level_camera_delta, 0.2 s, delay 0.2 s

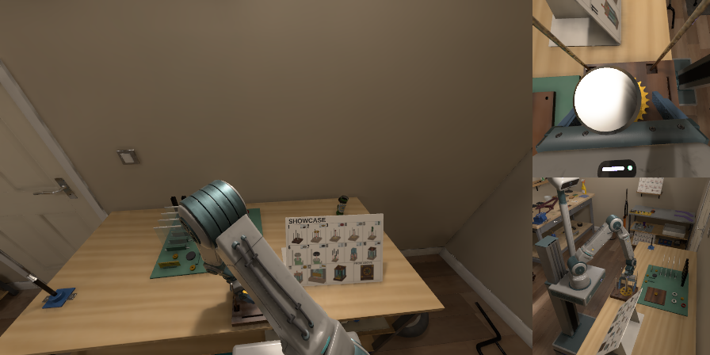R -55 752 357, 49 87 7, 14 0 -99, 110. Base. Camera 811, 0 55 83, 100 0 0

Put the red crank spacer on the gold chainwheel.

R501395499500500500500 B500500500
